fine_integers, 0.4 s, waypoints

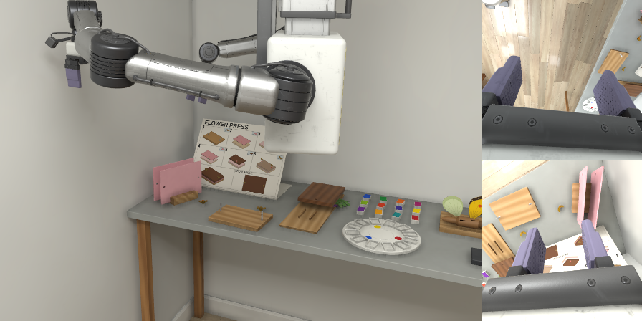R 396 -509 423, 21 26 -94, 86 -50 6, 48. L 595 -18 560, 4 -6 -100, -27 -96 5, 94. Base. Camera -1 1304 774, 12 -95 -30, -99 -13 1
39575,-50918,42269,-25782,-14968,-4876,4827,59532,-1767,56030,30537,-4264,684,9400,0,0,0

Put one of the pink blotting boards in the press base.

44960,-56527,30063,-24920,-12710,-7833,2377,59520,-1757,56013,30537,-4264,687,9400,-21,3,-1
